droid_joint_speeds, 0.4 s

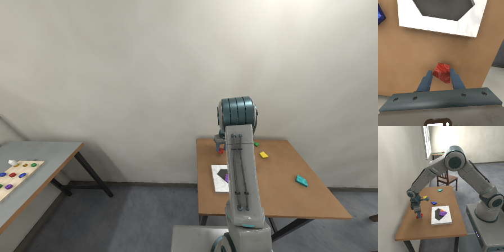R joints -7 38 -18 99 15 45 -31, 589 -53 878, 0 -1 -100, -24 97 -1, 44. Torso joints 495. Base. Camera 10 152 1520, 79 2 -61, 2 -100 0

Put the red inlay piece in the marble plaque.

[-0.01, -0.33, -0.19, 0.54, 0.05, -0.18, 0.06, 0.65, -0.002, 0.000, 0.000, 0.000]
